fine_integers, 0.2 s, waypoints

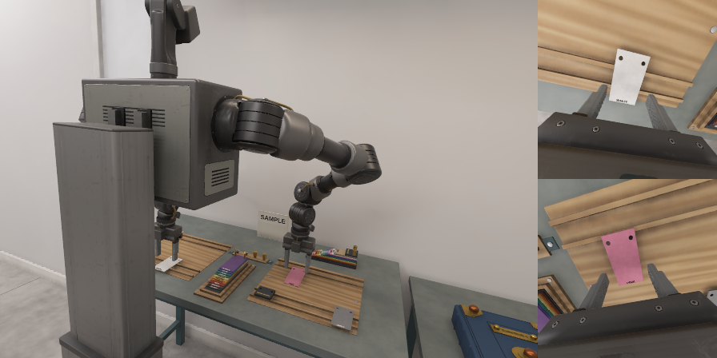R 442 -261 904, 0 1 -100, 5 -100 -1, 68. L 251 196 907, 0 0 -100, 6 -100 0, 68. Base. Camera -495 -549 1437, 89 41 -21, 43 -90 7
44186,-26125,90440,-31354,-836,25,6804,25130,19611,90660,-31385,-924,51,6834,0,0,0

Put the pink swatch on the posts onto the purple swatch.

44177,-25974,89174,-31370,-838,-536,6804,25143,19600,90660,-31381,-926,54,6834,15,0,0
